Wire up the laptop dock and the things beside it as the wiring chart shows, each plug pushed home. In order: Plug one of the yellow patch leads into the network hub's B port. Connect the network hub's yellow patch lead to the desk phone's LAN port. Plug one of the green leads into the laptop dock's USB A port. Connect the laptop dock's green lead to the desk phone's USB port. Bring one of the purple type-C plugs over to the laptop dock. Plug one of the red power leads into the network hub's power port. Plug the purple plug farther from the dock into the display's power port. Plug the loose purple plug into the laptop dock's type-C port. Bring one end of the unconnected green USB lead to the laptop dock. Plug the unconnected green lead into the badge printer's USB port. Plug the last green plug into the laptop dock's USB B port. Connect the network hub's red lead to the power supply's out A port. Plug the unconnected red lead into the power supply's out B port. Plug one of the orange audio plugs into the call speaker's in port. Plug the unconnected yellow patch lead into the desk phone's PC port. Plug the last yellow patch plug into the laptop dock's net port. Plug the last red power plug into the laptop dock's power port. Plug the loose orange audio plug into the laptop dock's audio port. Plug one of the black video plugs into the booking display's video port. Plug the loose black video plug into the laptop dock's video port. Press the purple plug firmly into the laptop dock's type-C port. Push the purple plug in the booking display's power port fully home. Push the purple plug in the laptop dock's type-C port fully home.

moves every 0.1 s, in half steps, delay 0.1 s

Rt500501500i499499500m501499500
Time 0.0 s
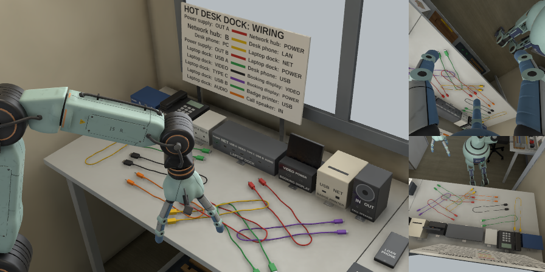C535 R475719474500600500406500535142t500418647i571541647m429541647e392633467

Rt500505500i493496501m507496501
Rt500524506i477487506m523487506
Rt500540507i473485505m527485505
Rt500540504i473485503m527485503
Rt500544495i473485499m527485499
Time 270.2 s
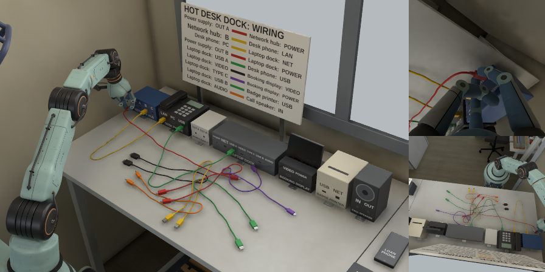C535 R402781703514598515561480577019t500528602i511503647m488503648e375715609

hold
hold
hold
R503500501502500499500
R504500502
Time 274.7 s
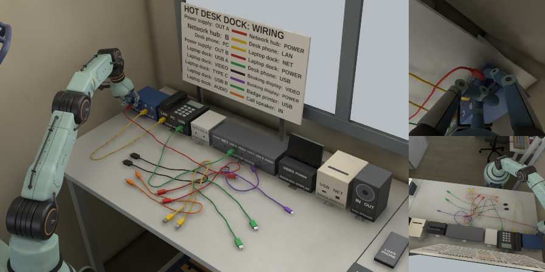C535 R405782706514598516561479577026t500528602i513517650m491510647e376721612

R497498499
hold
hold
hold
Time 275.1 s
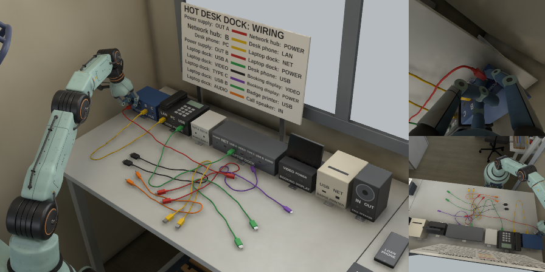C535 R404782706514598516561479577029t500529602i514520650m491512647e376720612

Ri499491496m496502500
Ri512483496m493504500
Ri515485497m491506500
Ri510488496m494507500
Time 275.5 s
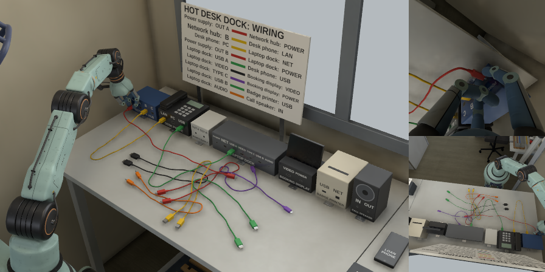C535 R404782706514598516561479577029t500528602i519507647m486514647e376720612

Ri497501499m497503500
Ri492506500m501501501
Ri492507502m504499502
Rm507498502
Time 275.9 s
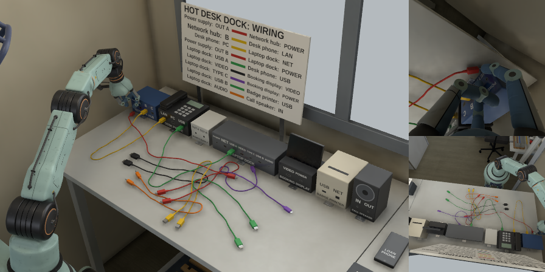C535 R404782706514598516561479576031t500529602i520507646m485514647e375720612

Ri498502501m508497501
Rm504498499
Rm497498498
Rm494498498
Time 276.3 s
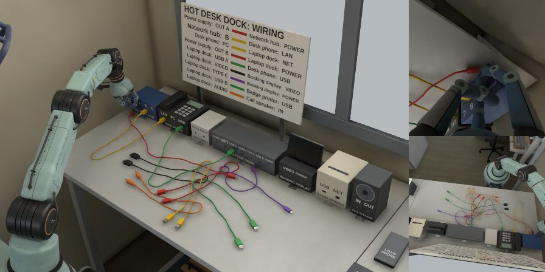C535 R404782706514598516561479577026t500528602i517510647m491512648e376720612

R499500498m493499499
R493498488
R488494479502494499500
R490494478510476497500m499500500
